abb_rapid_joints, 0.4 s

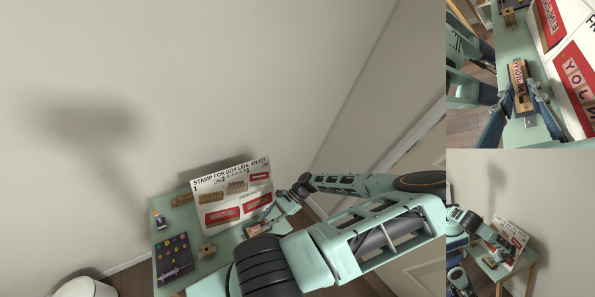R joints -78 -68 -135 110 -28 59 51, 220 -208 62, 0 67 -74, 100 0 0, 28. Torso joints 439. Camera -1 101 786, 71 -31 -63, -40 -92 0
MoveAbsJ [-78.3,-68.0,-134.7,110.4,-28.4,59.2,50.9], vmax, fine, tool0;
g_MoveTo 28.0;
Set_torso [438.7];

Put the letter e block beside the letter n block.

MoveAbsJ [-77.6,-61.1,-129.3,119.1,-24.5,57.3,55.6], vmax, fine, tool0;
g_MoveTo 30.3;
